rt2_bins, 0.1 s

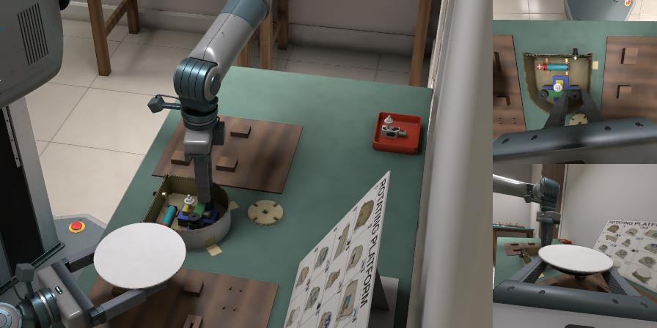R 657 -204 97, 30 95 0, 95 -30 0, 114. L 589 47 56, 0 0 -100, -54 84 0, 34. Base. Camera 1410 -852 1093, -48 61 -63, 79 61 -2

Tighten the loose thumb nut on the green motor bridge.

0 128 128 129 128 128 126 33 128 128 128 128 128 171 188 128 128 128
